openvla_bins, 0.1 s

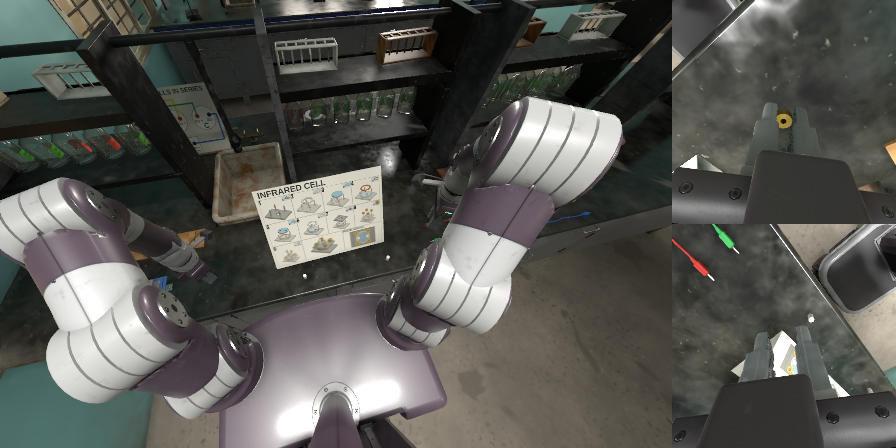R 288 -9 662, 0 53 85, -27 82 -51, 24. L -406 169 716, 2 54 84, -84 -45 31, 15. Base. Camera 786, 0 -54 -84

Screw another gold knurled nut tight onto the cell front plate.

128 128 128 128 128 128 65 107 129 129 129 112 103 26 128 128 128
